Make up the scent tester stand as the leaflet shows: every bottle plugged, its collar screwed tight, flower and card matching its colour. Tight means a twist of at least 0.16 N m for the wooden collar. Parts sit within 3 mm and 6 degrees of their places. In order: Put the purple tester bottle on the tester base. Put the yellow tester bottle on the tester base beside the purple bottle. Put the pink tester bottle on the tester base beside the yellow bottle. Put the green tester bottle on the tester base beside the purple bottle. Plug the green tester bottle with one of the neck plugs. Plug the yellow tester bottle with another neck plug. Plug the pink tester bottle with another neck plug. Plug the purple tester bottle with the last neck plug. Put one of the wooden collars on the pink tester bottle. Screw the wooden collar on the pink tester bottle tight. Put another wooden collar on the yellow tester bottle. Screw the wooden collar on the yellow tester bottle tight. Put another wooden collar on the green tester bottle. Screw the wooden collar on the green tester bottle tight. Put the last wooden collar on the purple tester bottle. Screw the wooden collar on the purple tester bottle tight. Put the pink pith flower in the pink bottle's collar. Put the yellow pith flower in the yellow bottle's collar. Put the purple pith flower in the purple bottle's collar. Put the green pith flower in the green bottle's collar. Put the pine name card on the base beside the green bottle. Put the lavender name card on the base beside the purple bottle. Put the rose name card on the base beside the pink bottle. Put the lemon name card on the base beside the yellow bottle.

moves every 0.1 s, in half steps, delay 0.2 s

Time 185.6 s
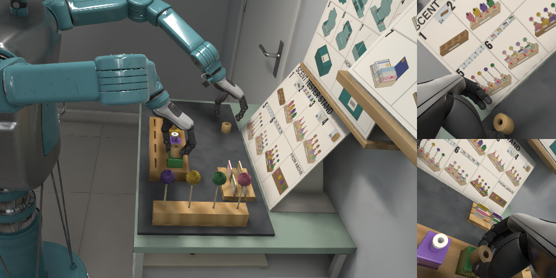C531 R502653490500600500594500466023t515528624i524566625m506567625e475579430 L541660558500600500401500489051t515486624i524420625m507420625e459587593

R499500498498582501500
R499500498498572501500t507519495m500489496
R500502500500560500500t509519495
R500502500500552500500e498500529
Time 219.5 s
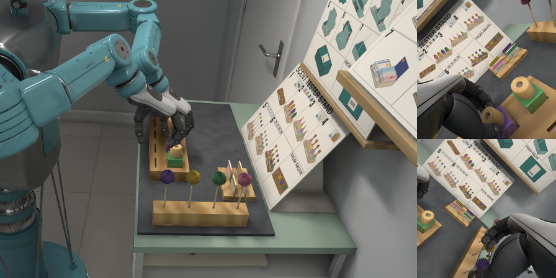C531 R490624452501600500600499509050t515514625i523579625m507579626e437580381 L499653509500600500400500504023t516473624i524435625m507435625e463594581

L501502502498594501500
L501500502498586501500
L501500502499582503500
L502500499499580503500
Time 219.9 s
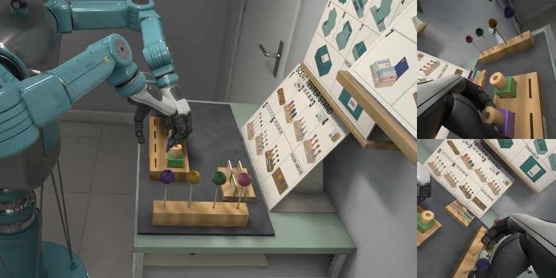C531 R490624452501600500600499509050t515514625i523579625m507579626e437580381 L499653509501600501430500571023t516473624i524435625m507435625e459596595

L502500499499580503500e511556474
L500500500501580502500
L500500500501580502500
L500500500501574502500
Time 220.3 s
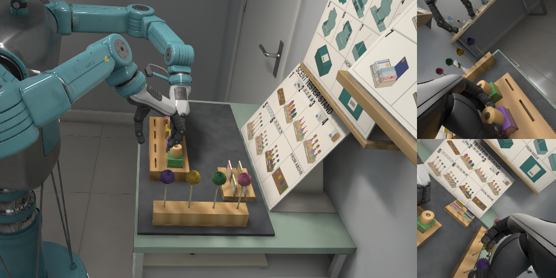C531 R490624452501600500600499509050t515514625i523579625m507579626e437580381 L499653509501600500483500598023t516473624i524435625m507435625e460603594

L500500500500564500500t499486496i498508497m499508497
L498500501500554500500m499507497
L498500501500546500500t496484495i498509497m500508497
L500500500502540499500t495482495i499509498
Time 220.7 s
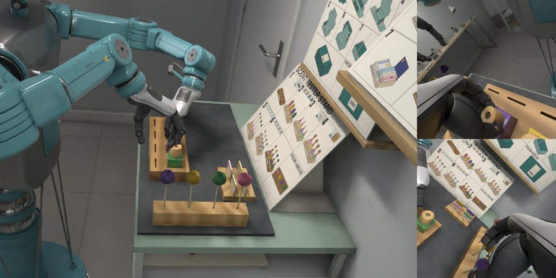C531 R490624451501600500600499509050t515514625i523579625m507579626e437580381 L499653509500600500535501594023t519473624i524435625m506435625e463609582

L502500499502534499500t495481494i499510497m500509497
L501500502502522499500t494482494
L501500502500510500500
Lt492483494
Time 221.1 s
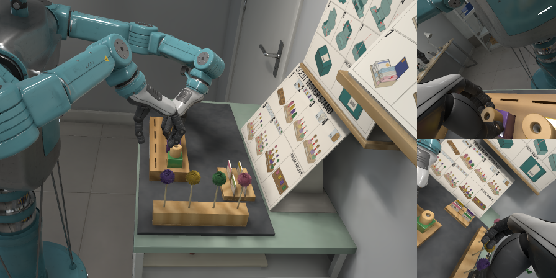C531 R490624452501600500600499509050t515514625i523579625m507579626e437580381 L499653509499600500561501579022t520472624i524435625m506435625e465608572

hold
R502500499m500501500 Lt495486496i499508498m501509497
R517502500498502501500 Lt497494499i500503500m501504499
R536506499498506501500 Lt501500500i500499500m500499500
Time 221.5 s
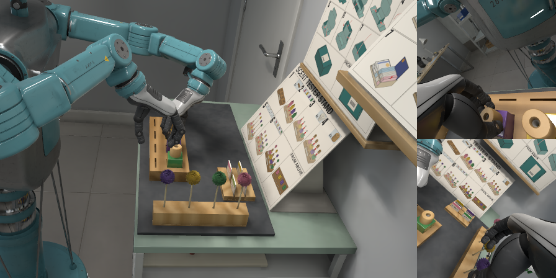C531 R490624452501600500600499509050t515514625i523579625m507579626e437580381 L499653509499600500565501576021t520472624i524436625m505435625e465608571

R561510497500510500500 Lt500501500i500499500
R584512495500514500500 Lt499501500i500498500m499498500
R598514493500518500500e544484536 Lt499502500i500498500m500498500
R603514494500518500500e547482542 Lt499504500i499495500m500495500
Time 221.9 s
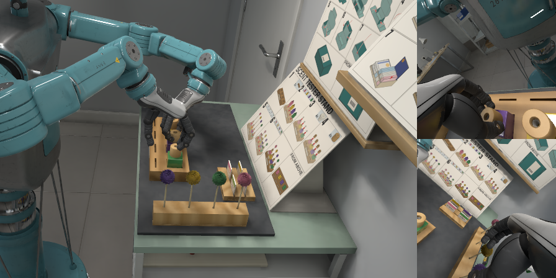C531 R497625451500600500600500505051t515514625i523579625m507580626e441579383 L499653509499600500565501576025t521473624i524434625m505433625e465608571

R605512493499518498500e548486545 L500486500t497511500i500488500m501490500
R607514492501518497500 L500464500t496511500i499485500m501490500
R603514494501518497500 L497448510500492500500t496508500i500492500
R597514496499518498500 L493444524502482499500t497503500
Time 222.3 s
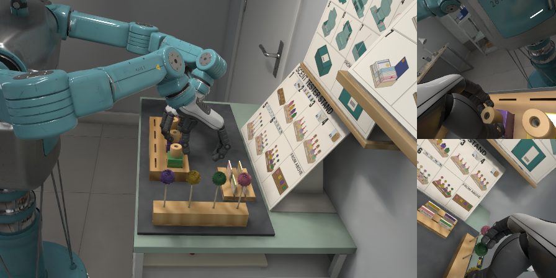C531 R519628449499600499600501492051t515514625i523579625m507580626e451576392 L499652509499600500565501576035t520478624i524428625m505428625e465607570

R578510497499514498500 L487456548500466500500e484480590
R555506498501510497500 L480472568500450500500i500501500
R530502499 L474482586500436500500
R511500500499502498500 L471482595498428501500
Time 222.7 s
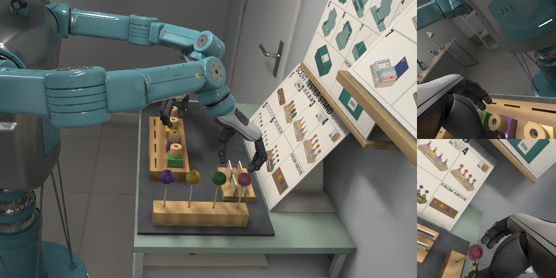C531 R539631448499600500598501480051t515514625i523579625m507580626e462577403 L498642514500600500554500584050t516486624i524420625m506421625e464603581

L472480602498426501500
L470482602499424503500e407480619
L469482601501424502500
L469480601501424502500
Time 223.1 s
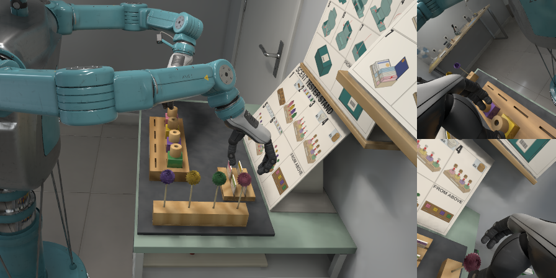C531 R543631448500600500597500477051t515514625i523579625m507580626e464577405 L492637534501600500505500600050t515486624i524421625m506421625e451602610

L472480602498424501500
L472482602498424501500
L472482602501424502500
L472482602501424502500
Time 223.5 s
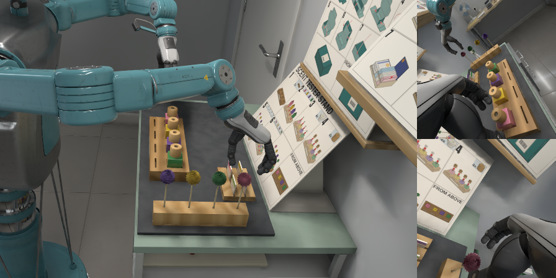C531 R543631447500600500597500477051t515514625i523579625m507580626e463577405 L486633556500600500451500587050t515486624i524421625m506421625e429597630

L472480602501424502500
L470480602501424502500
L471482600500426500500
L472482597500426500500
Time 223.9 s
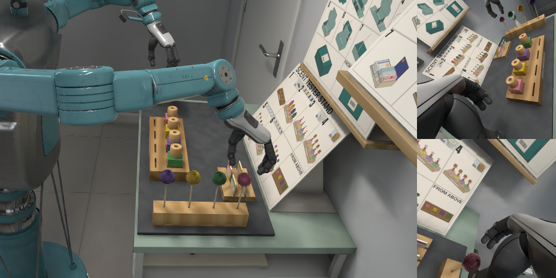C531 R543631447500600500597500477051t515514625i523579625m507580626e463577405 L480629578500600500412500547050t515486624i524421625m506421625e408596639

L475484588501434502500
L479486573503446501500
L485490555503458501500
L490492540501468502500
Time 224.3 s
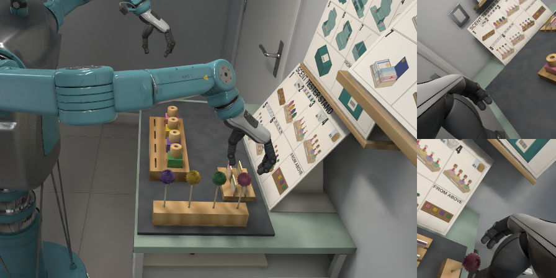C531 R543631447500600500597500477051t515514625i523579625m507580626e463577405 L474626599500600499400500495050t515486624i524421625m506421625e394597641

L494496524501482502500
hold
hold
L500500500
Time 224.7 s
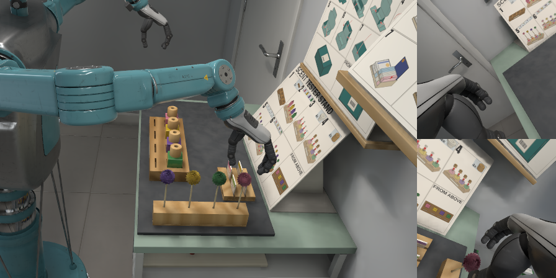C531 R543631447500600500597500477051t515514625i523579625m507580626e463577405 L472624608500600500404500471050t515486624i524421625m506421625e391597641

Rt500502500i500499500m499498500 L500500500
R502508499t500505500i500495500m499494500
R501518497
R500530496t500505500i500495500m500495500
R500536496t500502500i500499500m500499500e501510497
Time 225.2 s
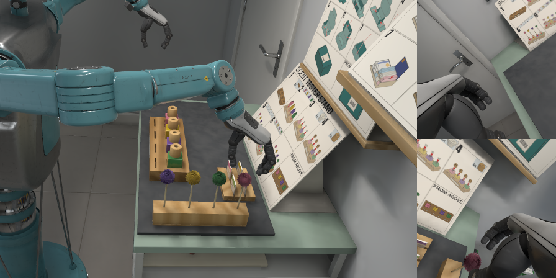C531 R543632447500600500597500477045t515517625i523577625m506576626e464578405 L472624608500600500404500471050t515486624i524421625m506421625e391597641

R499532498t500506499i500497500m500497499e503504501
R501522502t500499500i501500500m500499500
R500512500t500503500i500498500m500497500
Rt500499500i500499500m501500500
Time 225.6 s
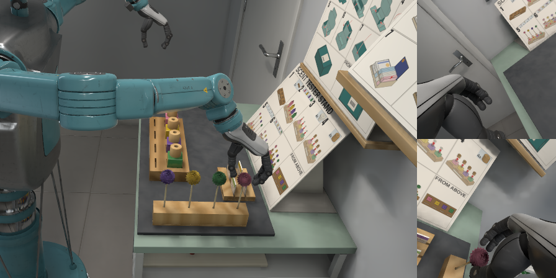C531 R543639447500600500597500477036t515522624i523573625m506572625e464580405 L472624608499600500404500471050t515486624i524421625m506421625e391597641

Rm500501500
Rm500501500
hold
hold
Rt500504500i499498500m499498500
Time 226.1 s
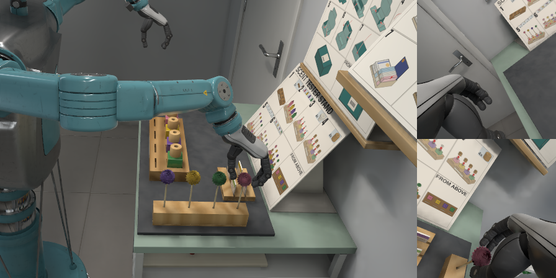C531 R543640447500600500597500477036t515521624i524572625m506572625e464580405 L472624608499600500404499471050t515486624i524421625m506421625e391597641

hold
Ri499498500m499498500
Rt501503500i499498500m499498500
Ri499498500m499498500
Ri499498500m499498500
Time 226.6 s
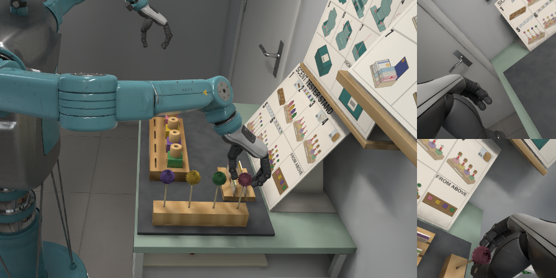C531 R543640447500600500597500477031t515524624i523570625m505570625e464580405 L472624608499600500404500471050t515486624i524421625m506421625e391597641

Rt500504500i499498500
Ri499498500m500498500
Ri499498500m500497500
Rt500504500i499497500
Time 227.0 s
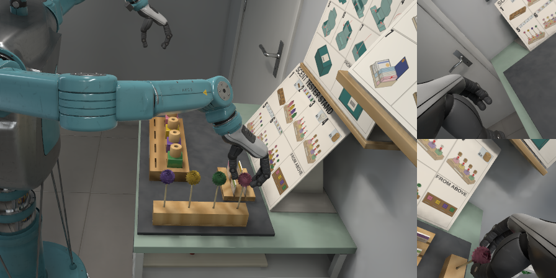C531 R543640447500600500597500477029t516525624i522569626m504569625e464580405 L472624608499600500404500471050t515486624i524421625m506421625e391597641

Ri499496499m500497499
Rt500504499i500496499
hold
R500496500
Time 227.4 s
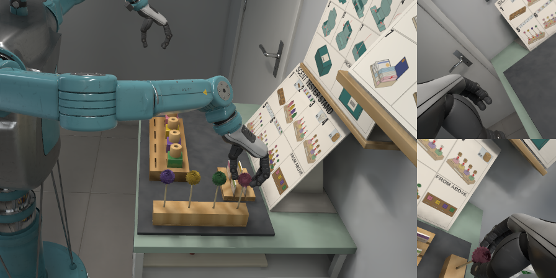C531 R543640447500600500597500477028t515525625i520569626m504568626e464580405 L472624608499600500404500471050t515486624i524421625m506421625e391597641

R500488500
R500478500
R500470500
R500464500
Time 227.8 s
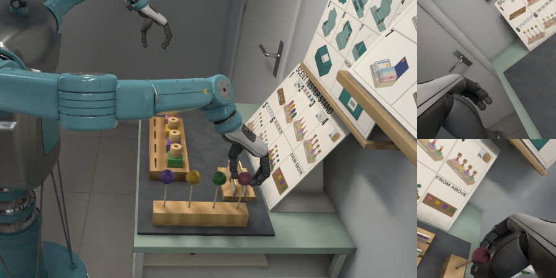C531 R543639447500600500597500477028t515525625i521568626m504567625e464580405 L472624608499600500404499471050t515486624i524421625m506421625e391597641

R501460502
R498456505
R496458510500498500500
R487466531500496500500
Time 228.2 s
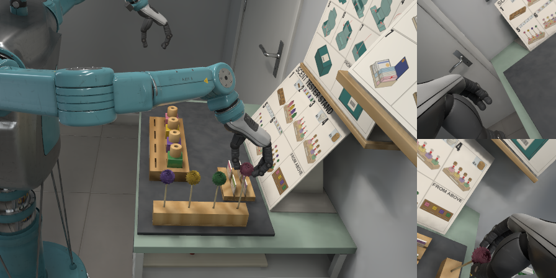C531 R543631447500600500597500477028t515525625i521568626m504567625e463577405 L472624608499600500404500471050t515486624i524421625m506421625e391597641

R475478557500494500500e504478522
R463486581500492500500e509474533
R458486594500492500500e511476539
R456486601500490500500e513478544
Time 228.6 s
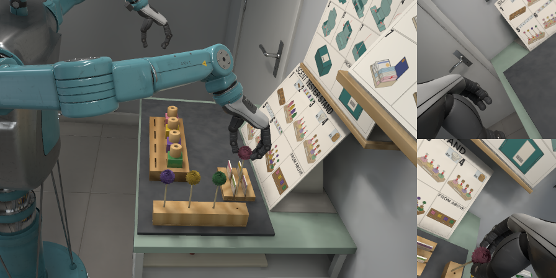C531 R540624454500600500598500480028t515525625i521568626m504567625e463573407 L472624608499600500404500471050t515486624i524421625m506421625e391597641

R454488602500488500500e515480550
R454490602500490500500e514482552
R456490601501490502500e514480561
R456490601501490502500
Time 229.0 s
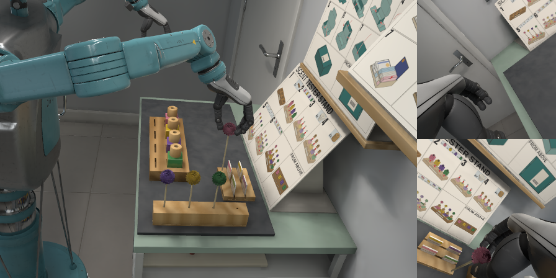C531 R531621475500600500599500487028t515525625i521568626m504567625e466568416 L472624608500600500404500471050t515486624i524421625m506421625e391597641

R456486601500490500500
R454488600500488500500
R454488602501488502500e504486574
R456490601501490502500e497482579
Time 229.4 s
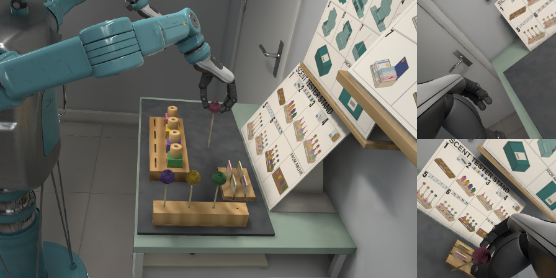C531 R522619497500600499600500494028t515525625i521568626m504567625e469565430 L472624608499600500404499471050t515486624i524421625m506421625e391597641

R456488601502490499500
R456488599502490499500
R456488599500490500500
R457490597500490500500
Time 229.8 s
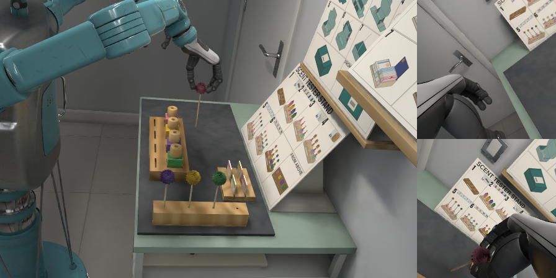C531 R513616519500600500600500502028t515525625i521568626m504567625e469562447 L472624608499600500404500471050t515486624i524421625m506421625e391597641

R459490592502490499500e492516576
R469492573502492499500e498526559
R479494549500494500500e500526543
R490496523e500514522
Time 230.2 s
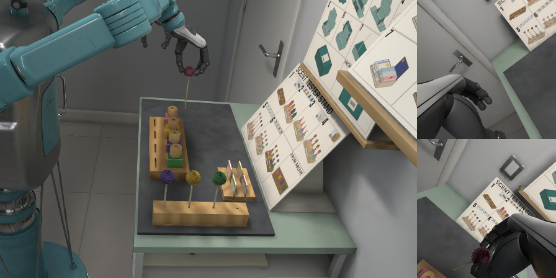C531 R504614540500600500600500510028t515525625i521568626m504567625e467563464 L472624608499600500404500471050t515486624i524421625m506421625e391597641

R497500508e500506506
Re502504499
hold
hold
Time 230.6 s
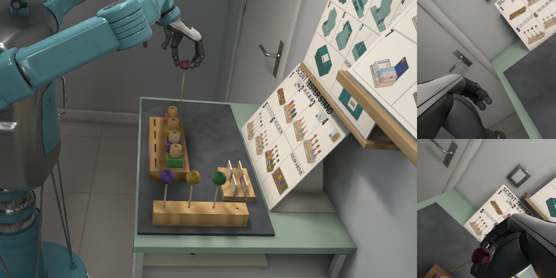C531 R501613546500600500599501512028t515525625i521568626m504567625e467567470 L472624608499600500404499471050t515486624i524421625m506421625e391597641

R488504498e504506500
R476508494497500499500e509514494
R474510493
R476510494496500500500
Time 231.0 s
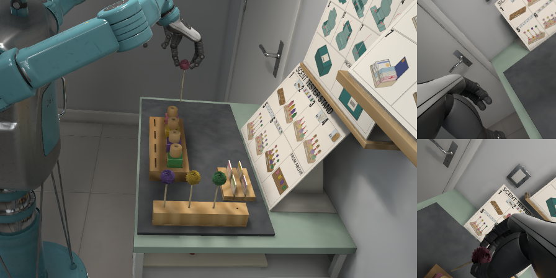C531 R500614546500600500599500512028t515525625i521568626m504567625e468568470 L472624608500600500404500471050t515486624i524421625m506421625e391597641

R484512498
R494512500
R500512500
R502512499
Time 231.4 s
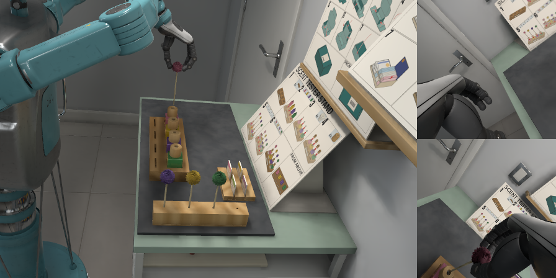C531 R495616545500600497599500512028t515525625i521568626m504567625e469569470 L472624608499600500404500471050t515486624i524421625m506421625e391597641

R500510500
R500510500
hold
hold
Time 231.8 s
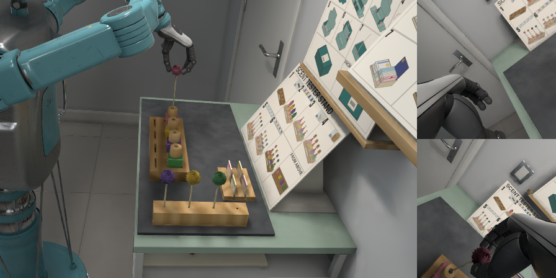C531 R495618545500600497599500512028t515525625i521568626m504567625e469570470 L472624608499600500404500471050t515486624i524421625m506421625e391597641

hold
R500504500
R500510500
R500518500
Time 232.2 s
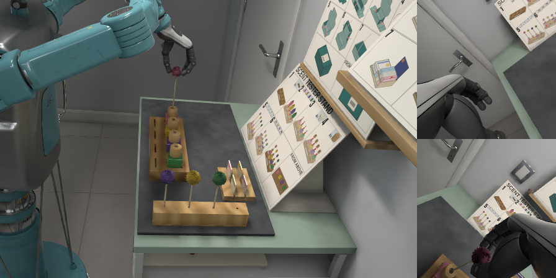C531 R495619545500600497599500512028t515525625i521568626m504567625e469570470 L472624608499600500404500471050t515486624i524421625m506421625e391597641

R500526500
R500538500e511526500
R500546500e516542502
R500548500e513540501
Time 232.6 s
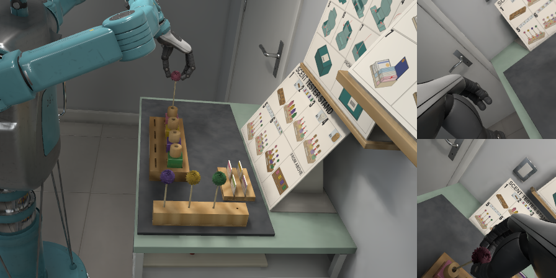C531 R495624545500600497599500512028t515525625i521568626m504567625e470572470 L472624608499600500404500471050t515486624i524421625m506421625e391597641

R500544500e512538497
R500534500e510534498
R500526500e508532499
R500518500e504520500
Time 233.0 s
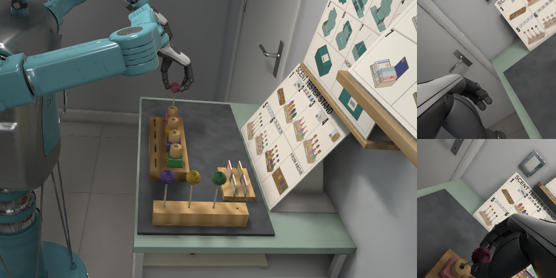C531 R495633545500600497599500512028t515525625i521568626m504567625e473580470 L472624608500600500404500471050t515486624i524421625m506421625e391597641

R500510500
hold
hold
hold
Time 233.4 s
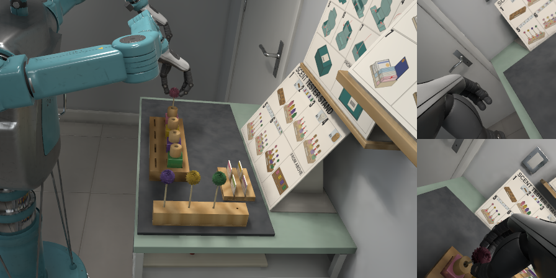C531 R495637545500600497599500512028t515525625i521568626m504567625e474585470 L472624608499600500404499471050t515486624i524421625m506421625e391597641

Rt500501500i500499500m500501500
R500500500t501500500i500500501m500499500
Rt500499500i500501500m500501500
Rt500498500i500502500m500502500
Rt500498500i500502499m500503500
Rt500497500i500503500m500503500
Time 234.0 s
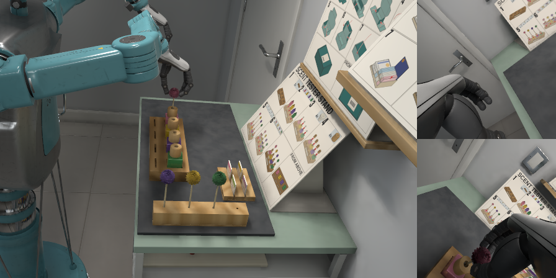C531 R495637545500600497599500512029t516524625i521569626m504568625e474585470 L472624608499600500404500471050t515486624i524421625m506421625e391597641

Rt500492500i501508500m501508500
Rt500491500i502509500m501509500
Rm502508500
hold
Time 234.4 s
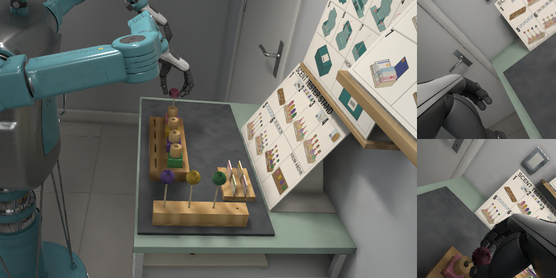C531 R495637545500600497599500512038t516520625i521573626m504572626e474585470 L472624608499600500404500471050t515486624i524421625m506421625e391597641

Rt500499500i501501500m501501500
hold
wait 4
R500490500
R500470500
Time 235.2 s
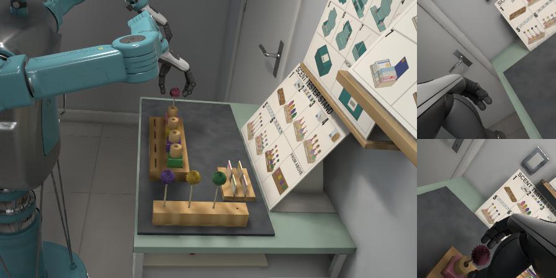C531 R495637545500600497599500512051t515513625i523580626m506580626e474585470 L472624608499600500404500471050t515486624i524421625m506421625e391597641

R504462488500498500500
R506470467500492500500
R511482442500486500500
R517492418501480502500e520494398
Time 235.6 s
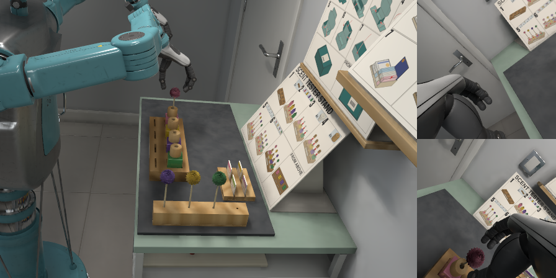C531 R495632544500600497599500513051t515513625i523580626m506580626e474583469 L472624608499600500404500471050t515486624i524421625m506421625e391597641

R519500402501476502500e516500382
R520502393500474500500e507510372
R520502393500474500500e497518368
R520502393501474502500e484516373
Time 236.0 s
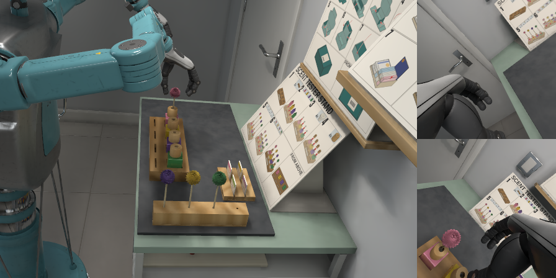C531 R498630528501600498596500526051t515513625i523580626m506580626e477581449 L472624608500600500404500471050t515486624i524421625m506421625e391597641

R522502392501472502500e471518374
R522502392501472502500e462520382
R522502392501474502500
R522502392501474502500
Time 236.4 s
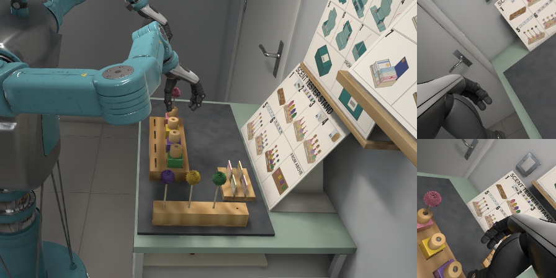C531 R502630505501600499589500545051t515513625i523580626m506580626e474585421 L472624608500600500404500471050t515486624i524421625m506421625e391597641

R521502390500474500500
R521502390498474501500
R522502392498474501500
R523502394501472502500
